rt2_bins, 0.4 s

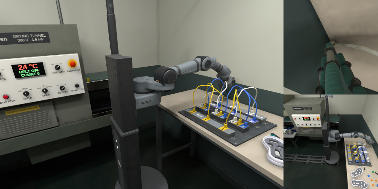R 814 -40 908, 59 28 -76, -68 -33 -65, 28. Base. Camera -355 -874 1385, 39 86 -34, 90 -43 -5

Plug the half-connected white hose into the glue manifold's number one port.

0 140 134 110 132 120 131 201 128 128 128
